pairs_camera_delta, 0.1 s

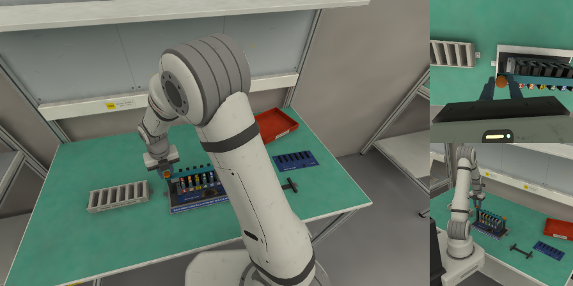R -182 116 754, 1 68 73, 92 -29 26, 29. Base. Camera 775, 0 -68 -73

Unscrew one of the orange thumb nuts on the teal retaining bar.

position x=+0 y=+0 z=+0 rotation rx=+0.5 ry=+19.2 rz=+20.4 | base forward=+0 left=+0 turn_left=+0.0
